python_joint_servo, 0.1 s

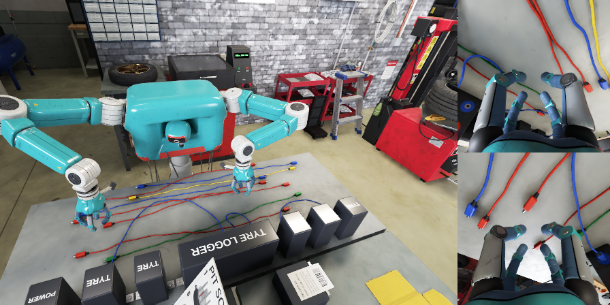R joints 102 83 -111 123 88 -65 61, 401 -363 894, 9 -11 -99, 99 -5 10, 36, tips 0 -25 123, 25 0 124, 0 25 123, -25 0 123. L joints 84 58 -80 120 84 -84 85, 405 201 893, 9 8 -99, -99 -7 -10, 36, tips 0 25 123, 25 0 123, 0 -25 123, -25 0 123. Torso joints 400. Base. Camera 1008 -126 1591, -74 30 -60, 34 94 6
right.servo_j([1.775, 1.450, -1.944, 2.141, 1.537, -1.137, 1.061])
right.gripper.move(0.036)
right.move_thumb(0.000, -0.025, 0.123)
right.move_index(0.025, 0.000, 0.124)
right.move_middle(0.000, 0.025, 0.123)
right.move_ring(-0.025, 0.000, 0.123)
left.servo_j([1.467, 1.009, -1.403, 2.102, 1.462, -1.461, 1.479])
left.gripper.move(0.036)
left.move_thumb(0.000, 0.025, 0.123)
left.move_index(0.025, 0.000, 0.123)
left.move_middle(0.000, -0.025, 0.123)
left.move_ring(-0.025, 0.000, 0.123)
torso.move(0.400)
base.move(0.000, 0.000, 0.000)

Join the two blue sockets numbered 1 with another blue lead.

right.servo_j([1.768, 1.516, -1.952, 2.211, 1.525, -1.159, 1.227])
right.move_ring(-0.025, 0.000, 0.124)
left.servo_j([1.432, 1.110, -1.393, 2.196, 1.480, -1.462, 1.625])
left.move_thumb(0.000, 0.025, 0.124)
left.move_ring(-0.025, 0.000, 0.124)
